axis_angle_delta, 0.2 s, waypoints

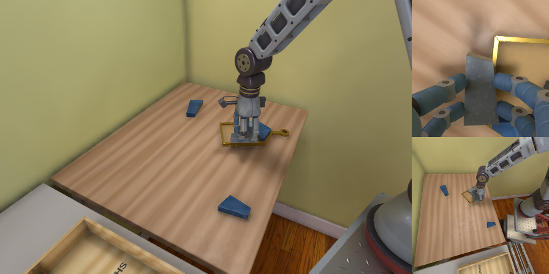R 784 13 65, 0 0 -100, 86 -51 -1, 26, tips 19 -21 145, 18 21 145, -18 25 146, -18 -25 146. Camera 355 519 550, 62 -50 -61, -62 -78 1

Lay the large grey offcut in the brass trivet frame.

position: 0.9 -1.7 -0.1; gripper: 1.2; thumb: 0.0 2.4 -1.1; index: 0.0 -3.5 -1.8; middle: 0.0 -3.9 -2.0; ring: 0.0 3.9 -2.0
